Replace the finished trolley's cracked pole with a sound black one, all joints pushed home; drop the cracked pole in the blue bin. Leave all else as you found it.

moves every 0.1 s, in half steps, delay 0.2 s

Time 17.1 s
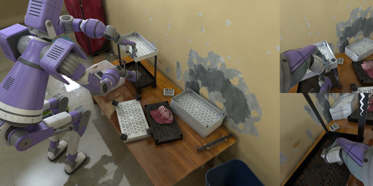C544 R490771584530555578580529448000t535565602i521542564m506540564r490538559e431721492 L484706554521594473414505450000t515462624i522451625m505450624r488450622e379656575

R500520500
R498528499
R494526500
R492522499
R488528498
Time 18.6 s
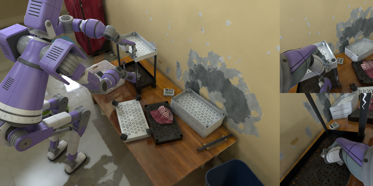C544 R489776585530557577581527448000t535565602i521542564m506540564r490536556e431720494 L483706554522594473414505450000t515463624i521451625m504450624r487451621e379656575

L504486501
L507484504
Rr500503504 L513484506
Rr500503505 L511490506e508502494
Rr500503505 L506500506e503506497
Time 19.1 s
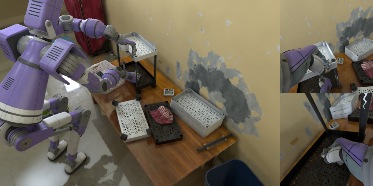C544 R489775585529557577581527448000t535565602i521542564m506540564r491537556e431720494 L483705555521594473414505450000t515463624i521452625m504451624r488451621e379656575

Le503504499
Rr501502505 Lt506468484i498519490m501504498
hold
hold
hold
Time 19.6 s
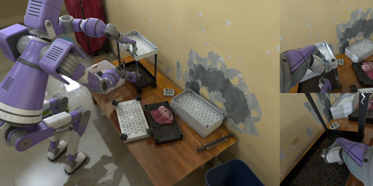C544 R489775585530557577581527449000t535565602i521542564m506540564r490538558e431720495 L485704555521594473414505450000t515463624i521452625m504451624r488451621e380656574

L506502506
R491532489 L510504508
R489532488 L510504508
R487532487 L510504509
L509504511
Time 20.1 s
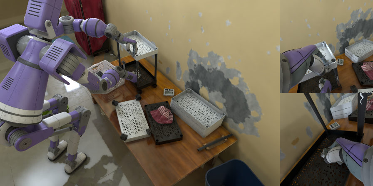C544 R489775585530556577582527449000t535565602i521542564m506540564r490538560e431720495 L485704555521594473413505450000t515463624i520452625m505451624r488452621e380656574

Rr502502502
hold
hold
hold
hold
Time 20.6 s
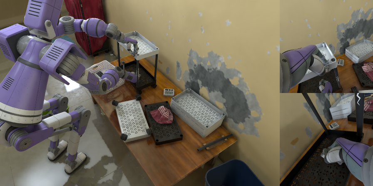C544 R488775584530557577581527448000t535565602i521542564m506540564r491538559e430721494 L487704556522594473414505450000t515462624i520451625m505451624r488451621e381657573

hold
Rr500501502 L503506505
L504508508
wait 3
Rr501501503
L500504506
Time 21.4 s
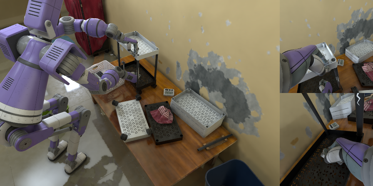C544 R488775584530557577581527448000t535565602i521542564m506540564r490538558e430721494 L487704556522594473413505450000t516463624i520451625m505451624r488452621e381657573

L500500506
hold
hold
hold
R499518496
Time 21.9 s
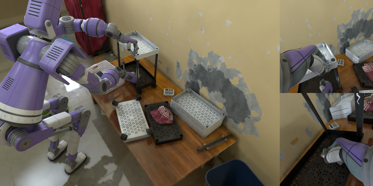C544 R488775584530557577581527448000t535565602i521542564m506540564r490537559e430721494 L486703556522594473414505450000t516463624i520451625m505451624r488452621e381657573

R505506497
R508486496r501502502
R508464496
R498434493r500500499e506510468
R484418484r499499498e503514459
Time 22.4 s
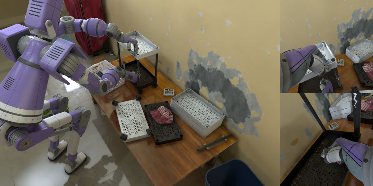C544 R489773584530556577581529448000t535565602i521542564m506540564r491539561e431721493 L487704557521594473414505450000t516462624i520451625m505451624r488451621e381657573

R460432462503500499500
R440452445r499499499
R429468433
R424472429e462522424
R427476432e466516430
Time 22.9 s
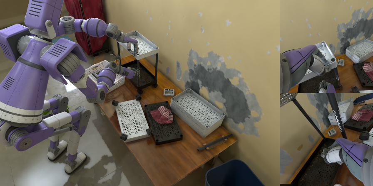C544 R480756575530554578581529448000t535565602i521542564m506540564r490538559e428726481 L487704557521594473414505450000t515462624i520451625m505451624r488451621e381657573

R430478437e466512436
R447484451
R464490467
R480496483
R494498494
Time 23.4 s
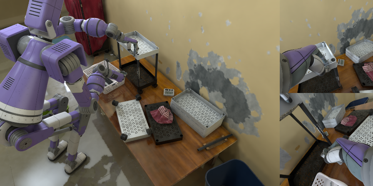C544 R463750559530554578581529448000t535565602i521542564m506540564r490538559e419730463 L487704557521594473414505450000t515462624i520451625m505451624r488451621e381657573

hold
hold
R500502500
hold
R500502500
R500502500
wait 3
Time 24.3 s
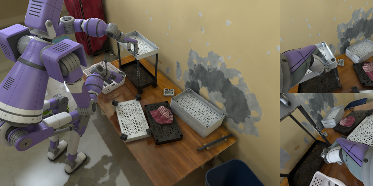C544 R462750558531554578581529448000t535565602i521542564m506540564r490538559e417731461 L487704557521594473414505450000t516462624i520451625m505451624r488451621e381657573

Rt499494506i500495512m500499504r500499501
Rt496474519i500500540m500500523r500497514
Rt489449524i501529559m499526552r499509545
Rt485441515i501566547m499559554r498547560
Rt486449502i501563521m499557535r498564546
Rt489469496i500537500m500537509r499553518
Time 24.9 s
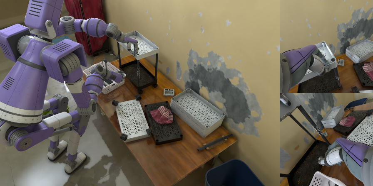C544 R462750558531554578581529448007t529529625i521553617m505549605r490537591e417731461 L487704557521594473414505450000t516462624i520451625m505451624r488451621e381657573

Rm500519500r500525501
Ri500503499r500514498
hold
Ri500501500
hold
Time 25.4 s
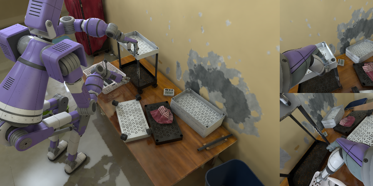C544 R462750558531554578581529448096t515488623i521605624m504605625r488603622e417731461 L487704557521594473414505450000t516462624i520451625m505451624r488451621e381657573

Rt500504501i500499500m500499500r500499500
R506498494503498499500t500512501i500494501m500494500r500494500
R513496485506496494500t500516501i500489501m500488500r500489500 Lt505469485i498520490m499505498r501505497
R522492471510492489500t500514501i500485501m500488500r500489500
R529488461514490483500t500512500i500488500m500488500r500489500e531488432
R536486455516488482500t500513500i500489500m500488500r500489500 Li497519490m501503499
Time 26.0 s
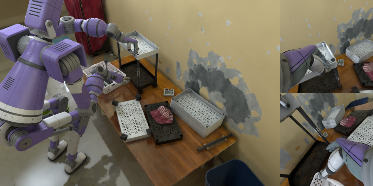C544 R463750557530552580582529450085t515499624i521599625m504600625r488600622e418730458 L487704557521594473414505450000t516462624i521451625m505451624r488451621e381657573

R538484454517486480500t500512500i500489500m500488500r500489500
R541484452518486478500t500511500i500488500m500488500r500489500e499480426
R541484450519486479500t500502500i500489500m500488500r500488500e474484433 Lm500504497r501504498
R541484450519486479500t500502500i500495500m500495500r500495500e459486445
R541484452519486479500t500502500i500497500m500496500r500495500e452490459
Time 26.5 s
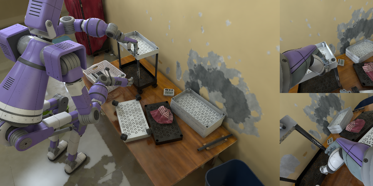C544 R472745546528535589591520463047t515518625i521579626m504580625r488582622e424726439 L487704557521594473414505450000t516462624i522451625m504450625r488451621e381657573

R541484452518486478500t500504499i500497499m500499499r500497500e441496474
R541484452519488479500t500499500i500499500m500499500r500499500e424506501
R541484459519488481500t500502500i500498500m500499500r500498500e412516537
R540488469516488482500t501509499i500495500m500497500e415524573
R530492493511490485500t500501500i500501500m499500500r500499500e447522579
